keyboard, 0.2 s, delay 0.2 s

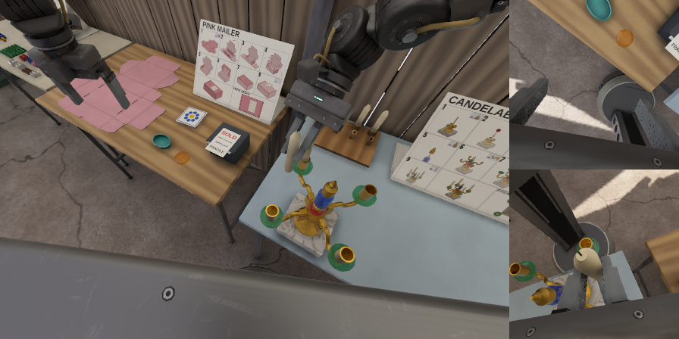R 77 325 254, -42 76 -49, -77 0 64, 20. L -366 320 402, 0 100 0, 99 0 -12, 110. Base. Camera 634, 0 84 54, 100 0 0

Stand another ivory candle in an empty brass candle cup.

R> d2 f7 s9 q4 x20
